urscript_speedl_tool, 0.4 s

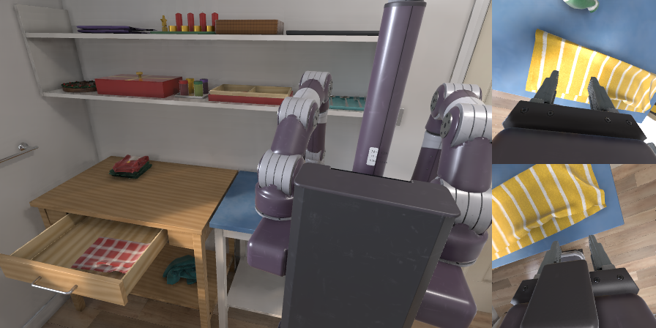R 571 612 800, 16 91 39, 92 1 -38, 55. L 295 596 1000, 14 95 27, 99 -14 -4, 57. Base. Camera 1537, 0 42 91, 100 -1 0

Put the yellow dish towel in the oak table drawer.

speedl(in_tool([0.002, -0.003, 0.001, 0.00, 0.00, 0.00]), a=5) # right
rq_move(105) # right
speedl(in_tool([0.004, -0.005, 0.002, -0.01, 0.00, 0.00]), a=5) # left
rq_move(100) # left
set_base([0.000, 0.141, -0.329])
